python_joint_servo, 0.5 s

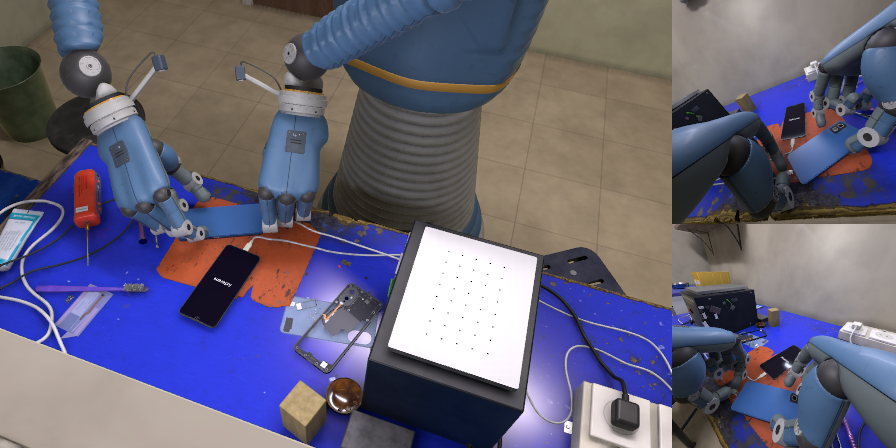R joints 101 54 43 91 -19 -21 -38, 661 -291 36, -23 45 -87, 90 43 -1, 38, tips 27 31 190, 27 119 192, 11 70 120, -18 64 106. L joints 101 -13 50 94 60 68 -38, 603 -164 9, 7 -11 -99, -95 -31 -3, 0, tips 29 -59 176, 33 -88 179, 11 -72 101, -19 -69 90. Torso joints 260. Camera 1190 153 829, -59 -19 -79, -33 94 2
right.servo_j([1.765, 0.944, 0.747, 1.596, -0.330, -0.369, -0.667])
right.gripper.move(0.038)
right.move_thumb(0.027, 0.031, 0.190)
right.move_index(0.027, 0.119, 0.192)
right.move_middle(0.011, 0.070, 0.120)
right.move_ring(-0.018, 0.064, 0.106)
left.servo_j([1.762, -0.228, 0.873, 1.639, 1.040, 1.186, -0.660])
left.gripper.move(0.000)
left.move_thumb(0.029, -0.059, 0.176)
left.move_index(0.033, -0.088, 0.179)
left.move_middle(0.011, -0.072, 0.101)
left.move_ring(-0.019, -0.069, 0.090)
torso.move(0.260)

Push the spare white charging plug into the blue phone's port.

left.servo_j([1.758, -0.234, 0.873, 1.628, 1.042, 1.185, -0.663])
left.move_thumb(0.031, -0.063, 0.174)
left.move_index(0.034, -0.084, 0.177)
left.move_ring(-0.019, -0.069, 0.089)
